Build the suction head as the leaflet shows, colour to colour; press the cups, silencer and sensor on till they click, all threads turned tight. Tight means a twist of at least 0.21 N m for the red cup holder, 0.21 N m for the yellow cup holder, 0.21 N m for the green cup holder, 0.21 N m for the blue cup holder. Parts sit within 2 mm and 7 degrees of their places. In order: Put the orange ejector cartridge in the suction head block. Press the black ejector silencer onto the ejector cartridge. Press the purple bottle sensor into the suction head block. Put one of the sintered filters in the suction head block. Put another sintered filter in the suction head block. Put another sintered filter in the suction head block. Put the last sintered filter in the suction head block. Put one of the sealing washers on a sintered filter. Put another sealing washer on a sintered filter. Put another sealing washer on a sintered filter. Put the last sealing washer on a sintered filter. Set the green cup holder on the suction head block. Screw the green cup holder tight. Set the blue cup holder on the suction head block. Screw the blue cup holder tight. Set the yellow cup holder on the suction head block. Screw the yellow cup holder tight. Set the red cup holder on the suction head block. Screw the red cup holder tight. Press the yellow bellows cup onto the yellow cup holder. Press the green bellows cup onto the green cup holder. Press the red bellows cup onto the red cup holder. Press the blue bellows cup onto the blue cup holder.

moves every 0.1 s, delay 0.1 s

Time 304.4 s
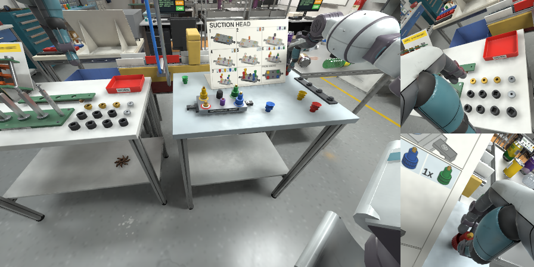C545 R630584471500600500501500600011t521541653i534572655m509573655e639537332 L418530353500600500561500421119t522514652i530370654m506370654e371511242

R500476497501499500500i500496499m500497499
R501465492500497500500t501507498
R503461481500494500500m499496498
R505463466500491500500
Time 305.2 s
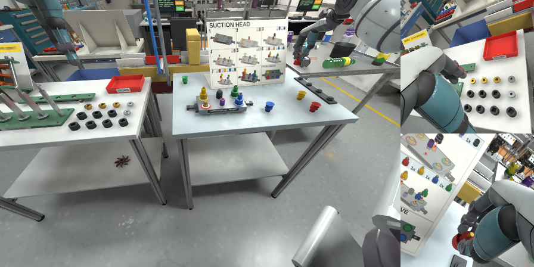C545 R627562450501600501483499598009t521542653i534570654m509572654e652534315 L418529353500600500561500421119t522514652i530370654m506370654e370511243

R453495465499489501500
R450497468498489501500
R449497469498489501500
R448496470499489501500e503503496
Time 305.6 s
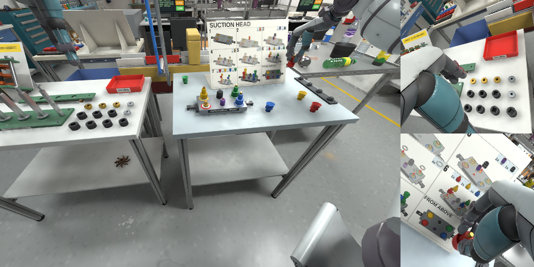C545 R608560436501600501468499595009t521542653i534570655m509572654e657534309 L418530353500600500561500421119t522514652i530370654m506370654e371511242

R449497470499489501500
R449497470499489501500
R449498470499489501500
R448497470499489501500
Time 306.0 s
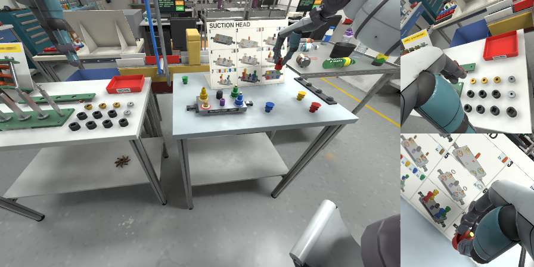C545 R588559424501600501455499589009t521542653i534570655m509572654e657534307 L418530353500600500561500421119t522514652i530370654m506370654e370511242

R448497470499489501500
R448496470499489500500e494502510
R448497470499489500500
R448497470499489501500
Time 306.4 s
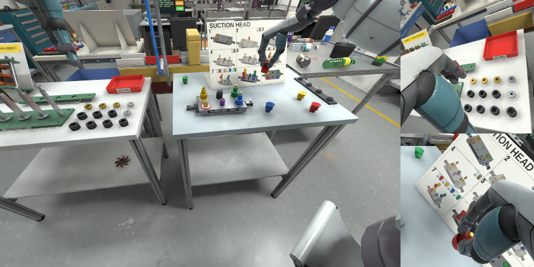C545 R568557412501600501442500582009t521542653i534570655m509572654e656535310 L418530353500600500561500421119t522514652i530370654m506370654e370511242

R448497470499489501500
R449496470499489501500
R449496470499489501500
R449496470499489501500
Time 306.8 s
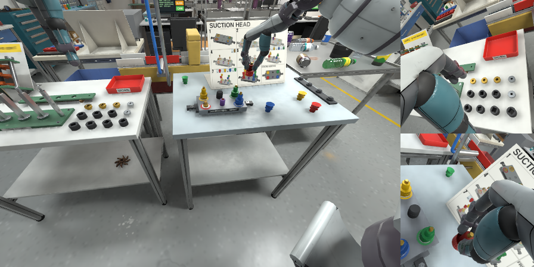C545 R547555400500600501431500572009t521542653i534570655m509572654e652534315 L418530353500600500561500421119t522514652i530370654m506370654e371511242

R449497470499489500500t501507498i499497499m500496499
R449497470499489500500t501506498m500497499
R449497470500489500500i499498499
R449497471500489501500i499497499
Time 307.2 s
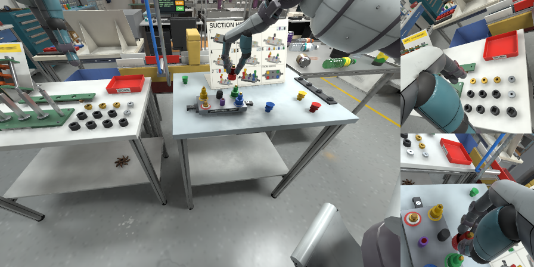C545 R527554388501600501420500561009t522542653i534570655m509572655e645534325 L418530353500600500561500421119t522514652i530370654m506370654e371511242

R451503472500489501500
R454515473499490500500
R464527479499491500500t500507498m500496498
R478534486499493501500t500508498
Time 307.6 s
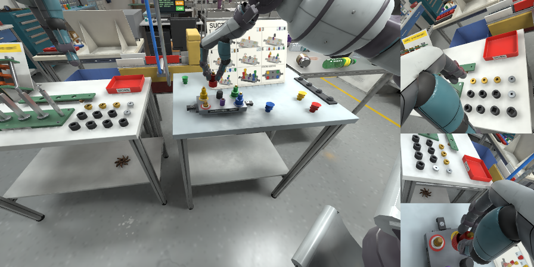C545 R509559378501600500413501549009t522542653i534571655m509572655e637535334 L418530353500600500561500421119t522514652i530370654m506370654e371511242

R491533494500496501500i499496499
R498526498500498501500t500509498m499495498
R500516500
Rt500506499i499497499m500497499
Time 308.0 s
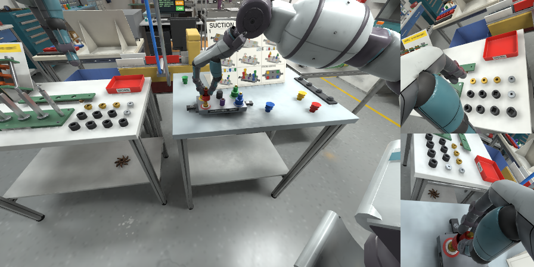C545 R506570376500600500411500545009t522542653i534571655m509572654e637536333 L418530353500600500561500421119t522514652i530370654m506370654e370511242

hold
hold
hold
R500505500t500507498m500496498
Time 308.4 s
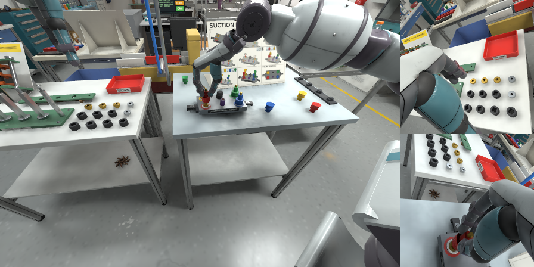C545 R507570376500600500411500545010t522542653i533571655m509572655e638536333 L418530353500600500561500421119t522514652i530370654m506370654e370511242

R500510499t500510497i499495498m499494498
R500512499t500511497
R500508500
R500506500m500495497
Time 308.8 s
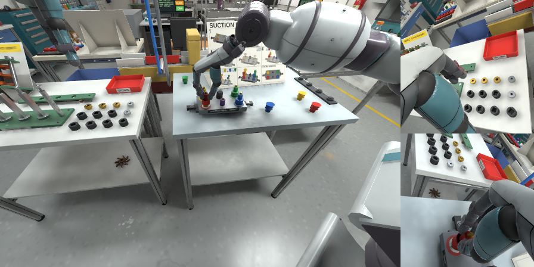C545 R506574376500600500411500545009t521542653i533570655m508572655e638537332 L418530353500600500561500421119t522514652i530370654m506370654e370511242

R501505500
R501504500500502500500
R500501500500506500500t500511497
R500501500500518500500t501513496i499494498m500493497
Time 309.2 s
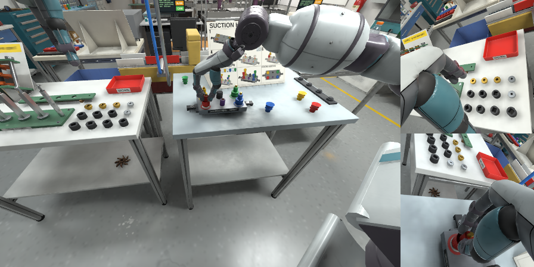C545 R507575376500600500412500548009t521542653i533570654m509572654e638537332 L418530353500600500561500421119t522514652i530370654m506370654e370511243

R501501500500530500500t501515495i499493498
R501501500500540500500m499492497
R500501500501545500500
R500501500501548499500m499491496
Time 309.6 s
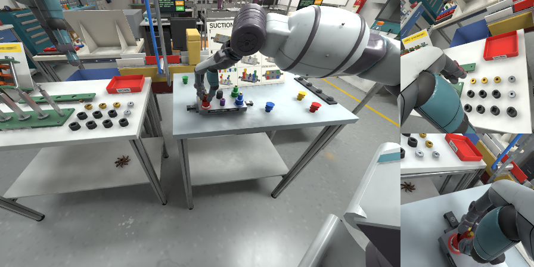C545 R507575376499600500446500584008t521543653i534570655m509573654e635538336 L418530353500600500561500421119t522514652i530370654m506370654e371511243

R500501500500549499500e461506532
R500501501500546499500
R500500500501541499500
R500500500501527498500
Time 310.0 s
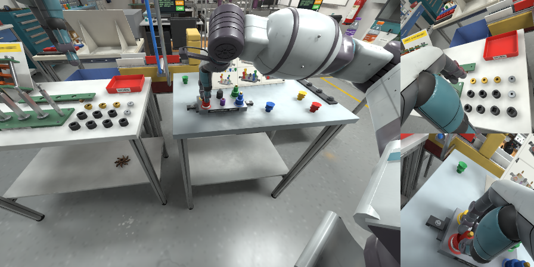C545 R507575376498600500505500600007t521543653i534570655m509572654e621540347 L418530353500600500561500421119t522514652i530370654m506370654e371511242

R501500500500512498500
R501500500
hold
hold
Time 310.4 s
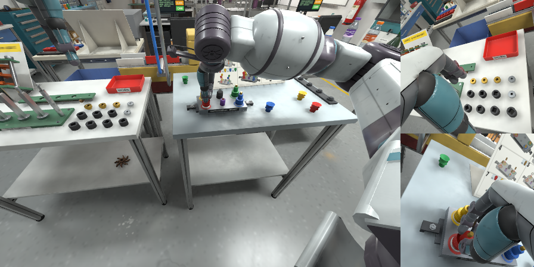C545 R506575376500600501516499599007t521543653i534570655m509572654e616541350 L418530353500600500561500421119t522514652i530370654m506370654e371511242

Rt501508498i499496499m500496499
Rt500501500i500499500m500499500
Rt500499500i500501500m500501500
hold
Rt500499500i500501500m500501500
Ri500501500m500501500
Rt500496500i499504500m500505500
Rt500494500i500509499m500506500
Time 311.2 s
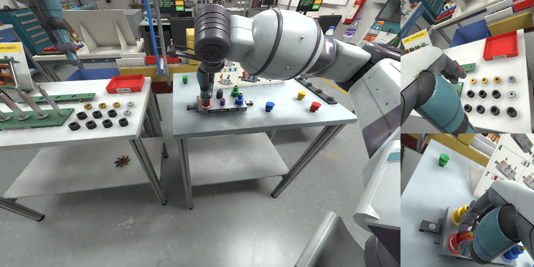C545 R507575376500600500516500599014t521540653i535573655m509575654e616541350 L418530353500600500561500421119t522514652i530370654m506370654e371511242

Ri499509499
Rt500499500i499505499
R500500500500492500500i499500500
R500500500500475500500t501501500
